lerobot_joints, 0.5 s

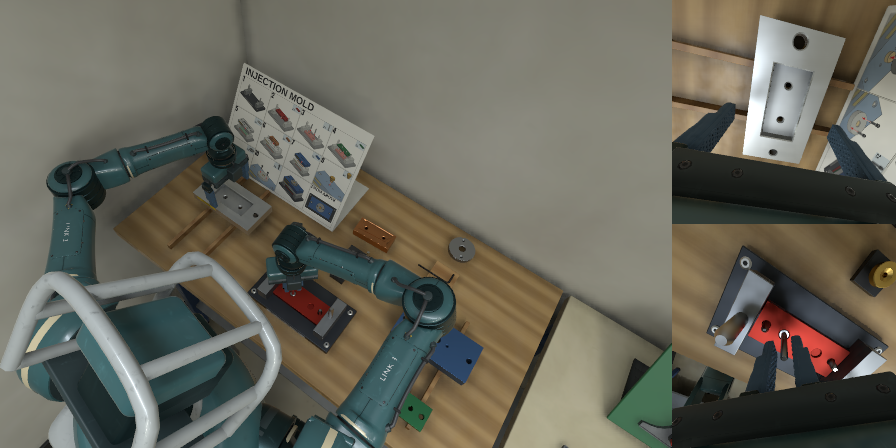R joints 100 12 -107 102 97 -73 51, 388 12 73, 0 0 -100, 59 -81 0, 19. L joints 89 46 -90 79 89 -89 -66, 542 292 98, 0 0 -100, 99 -16 0, 110. Torso joints 403. Base. Camera 29 -206 1042, 50 18 -85, 45 -89 7
{"right_j1.pos": 99.8, "right_j2.pos": 12.0, "right_j3.pos": -107.2, "right_j4.pos": 101.5, "right_j5.pos": 96.8, "right_j6.pos": -73.4, "right_j7.pos": 50.8, "right_grip.pos": 17, "left_j1.pos": 88.8, "left_j2.pos": 46.1, "left_j3.pos": -90.3, "left_j4.pos": 79.4, "left_j5.pos": 89.1, "left_j6.pos": -88.7, "left_j7.pos": -66.0, "left_grip.pos": 100, "t1.pos": 403.4, "forward.pos": 0.0, "left.pos": 0.0, "turn_left.pos": 0.0}

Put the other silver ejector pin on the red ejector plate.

{"right_j1.pos": 102.8, "right_j2.pos": 14.7, "right_j3.pos": -103.9, "right_j4.pos": 100.5, "right_j5.pos": 100.7, "right_j6.pos": -77.4, "right_j7.pos": 47.7, "right_grip.pos": 17, "left_j1.pos": 88.8, "left_j2.pos": 46.1, "left_j3.pos": -90.3, "left_j4.pos": 79.3, "left_j5.pos": 89.1, "left_j6.pos": -88.7, "left_j7.pos": -66.0, "left_grip.pos": 100, "t1.pos": 403.5, "forward.pos": -0.1, "left.pos": 0.0, "turn_left.pos": 0.0}
